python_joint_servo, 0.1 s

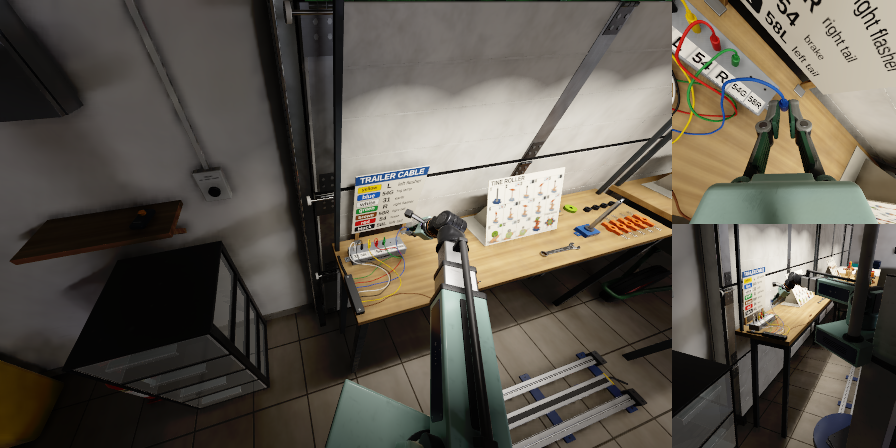R joints -4 91 54 58 26 -59 -87, 732 136 135, 49 42 -77, 87 -20 44, 11. Torso joints 614. Base. Camera 31 199 807, 66 25 -71, 35 -93 0
arm.servo_j([-0.072, 1.581, 0.054, 0.058, 0.457, -1.037, -1.523])
arm.gripper.move(0.011)
torso.move(0.614)
base.move(0.000, 0.000, 0.000)

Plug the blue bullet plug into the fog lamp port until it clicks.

arm.servo_j([-0.079, 1.553, 0.063, 0.068, 0.599, -1.110, -1.444])
arm.gripper.move(0.006)
